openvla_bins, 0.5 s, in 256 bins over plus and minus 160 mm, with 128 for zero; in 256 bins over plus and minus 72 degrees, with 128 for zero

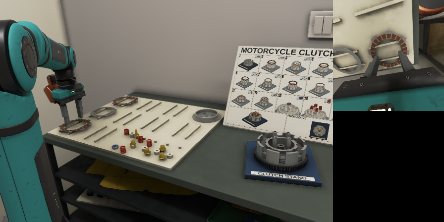R -350 25 1084, 7 93 37, -54 35 -77, 53. Camera 1312, -6 -93 -37

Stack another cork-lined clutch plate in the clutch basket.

129 142 132 128 128 128 124
